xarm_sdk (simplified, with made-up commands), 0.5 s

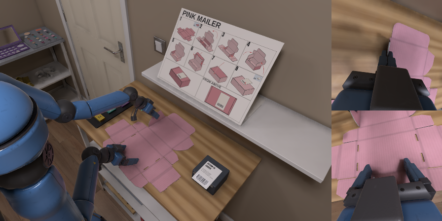R 440 1 871, 75 -6 -66, -8 -100 0, 94. L 701 83 888, 48 -27 -83, -8 -96 27, 6. Base. Camera 86 -591 1808, 52 50 -70, 69 -72 0
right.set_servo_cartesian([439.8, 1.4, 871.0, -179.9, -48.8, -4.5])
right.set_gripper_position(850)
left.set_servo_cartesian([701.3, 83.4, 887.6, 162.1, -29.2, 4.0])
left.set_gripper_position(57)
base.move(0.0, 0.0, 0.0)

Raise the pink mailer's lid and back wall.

right.set_servo_cartesian([440.3, -2.0, 859.1, -180.1, -47.4, -4.6])
left.set_servo_cartesian([692.9, 88.0, 910.8, 148.1, -35.2, 6.6])
left.set_gripper_position(2)
